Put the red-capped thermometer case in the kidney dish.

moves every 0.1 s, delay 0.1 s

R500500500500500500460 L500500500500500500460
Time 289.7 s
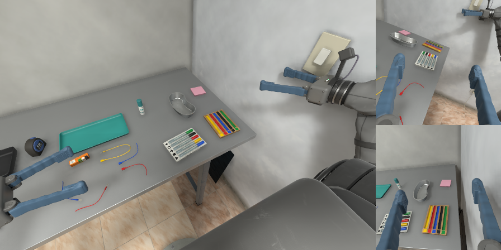C548 R569577374443525578581500559124e608620265 L426592300576518562565487425124e387627191

R491512500500500500460 L506503506500501502460
R477530499500500500460 L514507514499503504460
R464547498 L522511522498505506500
R456553498 L526513526498506507460
R456551498500497499460 L526514527498506508460
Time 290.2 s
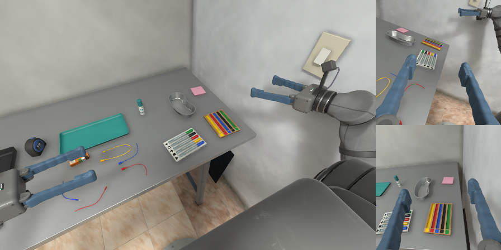C548 R560589373443525578581499559084e600627259 L433595306578523558562489422084e384626198

R457545498501492497460 L526515527498506508460e492498539
R462538498501487494465 L526515527498506508460
R466533498502482492500e507496508 L527515527497505508460
R468530498502479490500e516490516 L527516526497505508460
R468527498502477490500e519487523 L526516526498505508460
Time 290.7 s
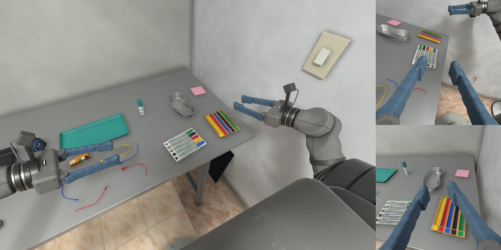C548 R543606373432529567568492573035e597629257 L444602317580534550555493417026e382625215

R468526498502477489500e521485528 L526517526498506507474
R468525498502477490500 L526517526498506507500
R468524499502477490500 L526518525498506508500
R467523499502477490500 L526518524498506508500
R466522499502477489500 L525519524498506508500
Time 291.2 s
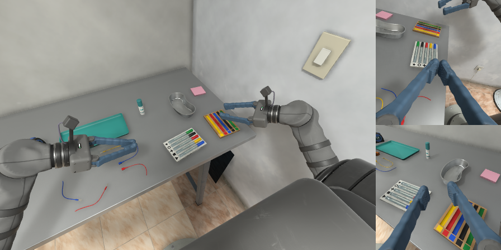C548 R529616373418538543538481590035e605622271 L455609328580544542548496412000e383623232

R466521499502477489500 L525519524498505508500
R466520499503477490500 L525520524498505508500e512494536
R466519499503477490500 L525521524498505508500
R465518498503478490500e494483549 L524523523498506507500
R465517498502478489500e489483551 L524524522498506507500
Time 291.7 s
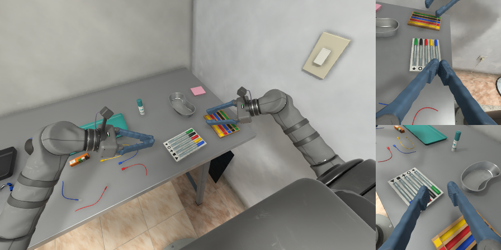C548 R514625373415550516503474597035e607614291 L466618338577554534541499409000e388620247

R465516498502478489500 L523525521498506508500
R465515498503477489500 L523526520498506508500
R465514496503477490500 L522527519498505508500
R466514493503478490500 L521529517498505508500
R472515486502478490500 L520531515498505508500
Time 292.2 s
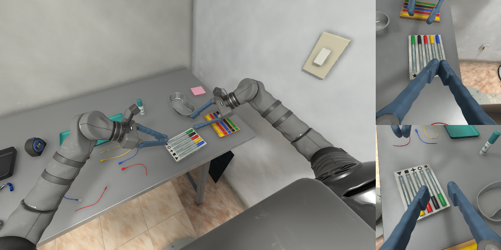C548 R499632371423563490467473590035e599607312 L476629346574563525532499405000e394616259

R481518479503478490500 L518533513498506508500
R493517476502480491500 L516532509498505507500e517497516
R502515478502483492500 L512526506499504506500e514499511
R506509485501489494500 L507519502
R504505492501494497500 L503509501500501502500
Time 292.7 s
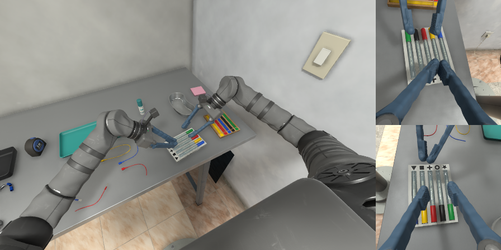C548 R495638363436572473441477577035e594603321 L483641350569570518525500403000e400615266

R502501497
hold
L500500500
hold
R500501500 L500502500
R500506500 L501510501
R500511501 L502517502
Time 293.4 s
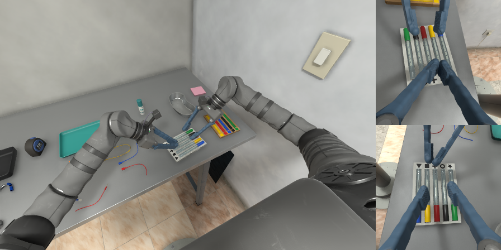C548 R496639362437573472439477576035e594602321 L483643350568571518525500403000e401615266

R500513501 L503519502
R500511501 L502515501
R500508500 L501510500
R500507500e498505497 L500507500
R500505500 L499504499
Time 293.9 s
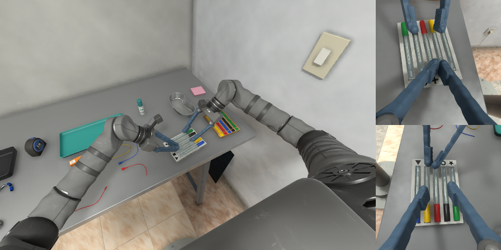C548 R496643362437573472439477576035e594604320 L484649351569570518525500403000e402616265

R500505500 L497504499
L496503498
R500503500 L496503497
hold
hold
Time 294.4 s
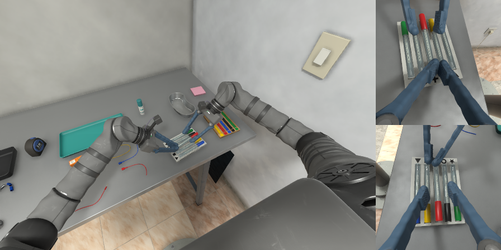C548 R496645362437573472439477576035e593605320 L483649350569570518525501403000e401617264

L498504499
hold
hold
R500503499500500500491
R501506499500500500464
R501506499
